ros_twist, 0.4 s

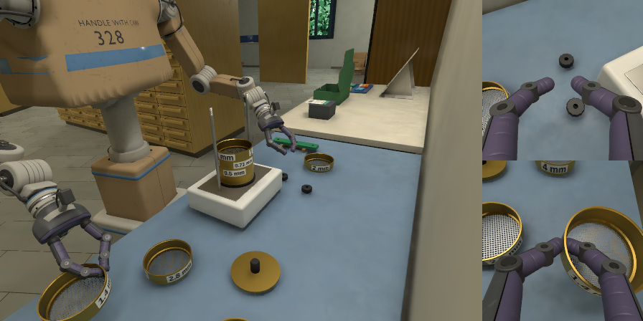R 239 -382 86, 77 -20 -61, -19 -98 8, 0, tips 0 -6 145, 0 6 146. L 489 164 107, 62 -54 -57, -66 -75 0, 17, tips 0 17 146, 0 -17 147. Base. Camera 617 -617 461, -31 84 -44, 95 32 -6

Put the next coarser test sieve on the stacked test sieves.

right_twist: {linear: {x: -0.002, y: 0.001, z: 0.044}, angular: {x: 0.00, y: 0.00, z: 0.00}}
right_gripper: {position: 0.000}
right_thumb: {thumb_x: 0.000, thumb_y: 0.000, thumb_z: 0.000}
right_index: {index_x: 0.000, index_y: 0.000, index_z: 0.000}
left_twist: {linear: {x: 0.000, y: 0.000, z: 0.000}, angular: {x: 0.00, y: 0.00, z: 0.00}}
left_gripper: {position: 0.017}
left_thumb: {thumb_x: 0.000, thumb_y: 0.000, thumb_z: 0.000}
left_index: {index_x: 0.000, index_y: 0.000, index_z: 0.000}
cmd_vel: {linear: {x: 0.000, y: 0.000}, angular: {z: 0.000}}
